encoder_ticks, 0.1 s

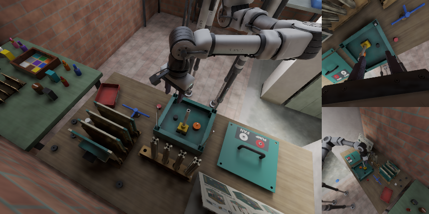R joints -46 105 85 107 74 91 -44, 707 -72 273, -1 0 -100, -30 -95 0, 49. Torso joints 669. Base. Camera 1059 35 748, -50 -22 -84, -45 89 3
1521,3240,3014,3265,2892,3079,1551,49,669,0,0,2048

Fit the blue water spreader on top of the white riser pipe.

1618,3236,3023,3218,2900,3083,1624,70,669,0,0,2048
